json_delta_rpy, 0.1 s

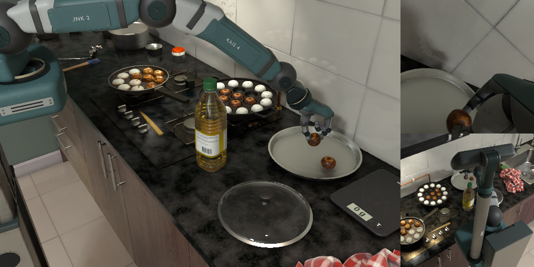R 777 -254 85, 4 -1 -100, 93 -35 4, 11, tips 15 28 124, 15 64 125, 7 44 69. Base. Camera 95 -955 708, 35 76 -55, 90 -43 -3

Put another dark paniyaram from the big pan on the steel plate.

{"arm": {"position": {"x": -0.5, "y": -0.8, "z": -10.5}, "grip": 0.10}}
